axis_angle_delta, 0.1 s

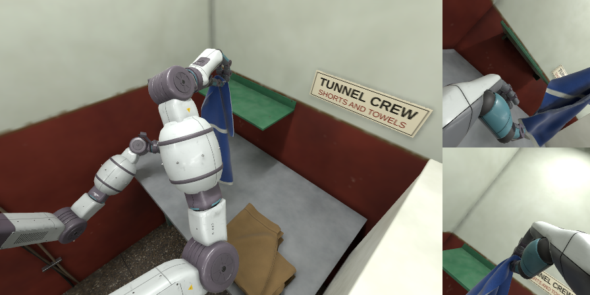R 884 -4 621, 70 10 -71, 70 10 71, 0, tips 21 46 154, 28 68 156, 6 65 154. L 856 158 217, 17 -98 -12, -99 -17 0, 49, tips 21 -23 153, 30 -93 154, 6 -93 154. Base. Camera 364 -480 952, 55 50 -67, 68 -74 0

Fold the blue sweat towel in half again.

right position: 0.0 0.0 0.0; gripper: 0.0; thumb: 0.3 2.8 -1.1; index: 0.0 -2.1 -0.8; middle: 0.1 -0.8 -0.4
left position: 0.0 0.0 0.0; gripper: 4.9; thumb: 0.0 0.0 0.0; index: 0.0 0.0 0.0; middle: 0.0 0.0 0.0
base: 0.0 0.0 0.0
